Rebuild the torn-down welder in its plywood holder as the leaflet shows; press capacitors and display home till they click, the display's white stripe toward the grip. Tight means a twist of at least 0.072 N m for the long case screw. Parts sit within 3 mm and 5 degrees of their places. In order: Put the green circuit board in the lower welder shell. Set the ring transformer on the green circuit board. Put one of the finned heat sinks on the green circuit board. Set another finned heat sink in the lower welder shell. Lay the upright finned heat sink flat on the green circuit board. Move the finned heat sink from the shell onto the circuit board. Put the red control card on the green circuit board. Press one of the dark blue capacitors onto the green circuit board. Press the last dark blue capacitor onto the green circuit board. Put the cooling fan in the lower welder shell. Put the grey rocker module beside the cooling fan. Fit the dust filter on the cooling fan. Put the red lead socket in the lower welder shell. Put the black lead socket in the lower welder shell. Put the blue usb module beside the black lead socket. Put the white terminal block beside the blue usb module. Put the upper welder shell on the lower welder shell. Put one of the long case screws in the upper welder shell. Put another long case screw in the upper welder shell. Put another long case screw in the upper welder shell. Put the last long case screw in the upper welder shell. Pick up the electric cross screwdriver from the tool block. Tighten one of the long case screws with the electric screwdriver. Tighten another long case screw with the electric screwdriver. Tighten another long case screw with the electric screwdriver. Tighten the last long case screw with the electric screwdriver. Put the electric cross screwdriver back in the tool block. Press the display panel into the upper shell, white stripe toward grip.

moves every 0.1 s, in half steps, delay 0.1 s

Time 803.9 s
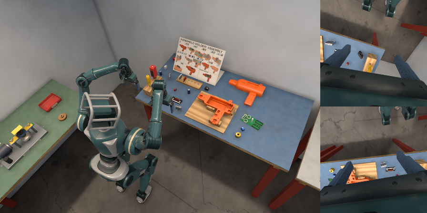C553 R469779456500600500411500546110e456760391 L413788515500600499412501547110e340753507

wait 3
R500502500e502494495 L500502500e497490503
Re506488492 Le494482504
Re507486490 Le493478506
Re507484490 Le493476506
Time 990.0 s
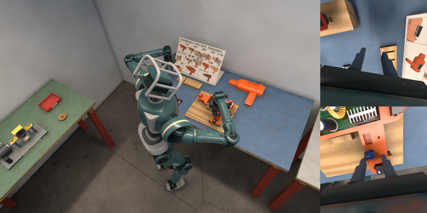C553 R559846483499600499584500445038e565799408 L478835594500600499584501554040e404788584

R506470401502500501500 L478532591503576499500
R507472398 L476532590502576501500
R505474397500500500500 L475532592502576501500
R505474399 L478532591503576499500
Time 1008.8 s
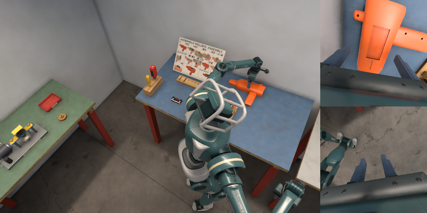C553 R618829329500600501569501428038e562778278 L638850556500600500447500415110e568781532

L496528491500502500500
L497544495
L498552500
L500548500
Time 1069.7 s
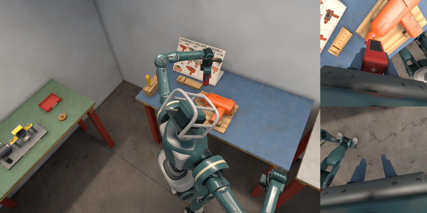C553 R603829343499600501585501448038e562778280 L545796530499600500492500400042e472733514

hold
hold
hold
L496510503
L495522502
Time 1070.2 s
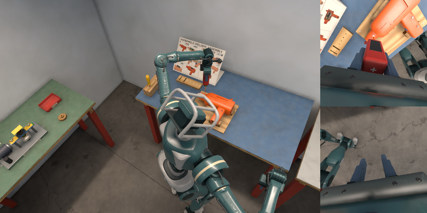C553 R603829343499600501585501448038e562778280 L545797530499600500492500400042e471734514

L496522500
L500510500
L500508500
L500514500
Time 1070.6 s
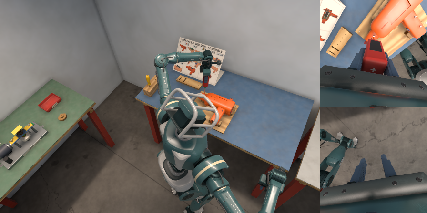C553 R603829343499600501585501448038e562778280 L544801530499600500492500400042e471735515

L500518500
L500516500
L499514502500500500500
L499516502
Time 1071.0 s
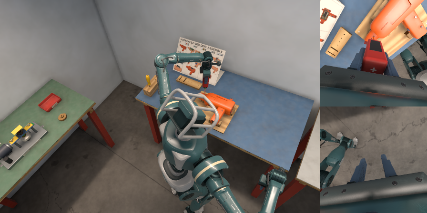C553 R603829342499600501585501448038e562778280 L544803530499600500492500400042e471735516

hold
hold
hold
hold
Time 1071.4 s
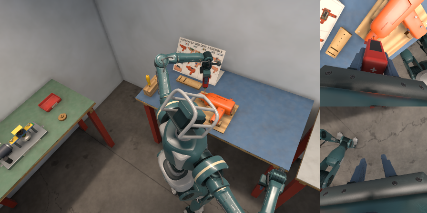C553 R603829342499600501585501448038e562778280 L544803530499600500492500400042e471735516

hold
hold
hold
hold
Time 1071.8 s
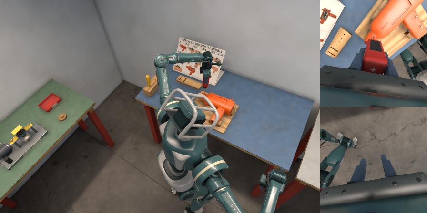C553 R603829343499600501585501448038e562778280 L544803530499600500492500400042e471736516

L499514502
hold
L499514502
hold
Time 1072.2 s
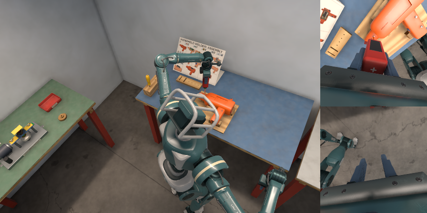C553 R603829343499600501585501448038e562778280 L544803530499600500492500400042e471736516

L499514502
hold
L499514502
hold
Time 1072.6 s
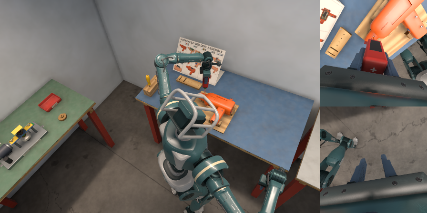C553 R603829343499600501585501448038e562778280 L544803530499600500492500400042e471736516

hold
L499514502
hold
hold
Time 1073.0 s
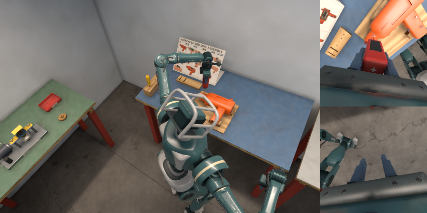C553 R603829343499600501585501448038e562778280 L544803530499600500492500400042e471736516

hold
hold
hold
hold
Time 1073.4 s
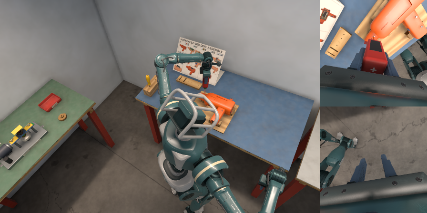C553 R603829343499600501585501448038e562778280 L544804530499600500492500400042e471736516

hold
L499512502
hold
L499514502
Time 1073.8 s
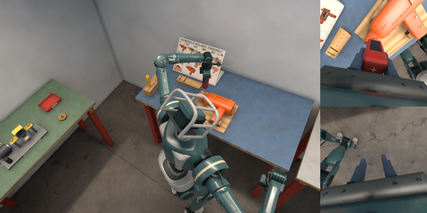C553 R603829343499600501585501448038e562778280 L544804530499600500492500400042e471736516

hold
hold
hold
hold
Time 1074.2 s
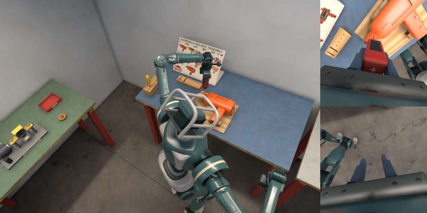C553 R603829343499600501585501448038e562778280 L544804530499600500493500400042e471736516

hold
hold
hold
hold
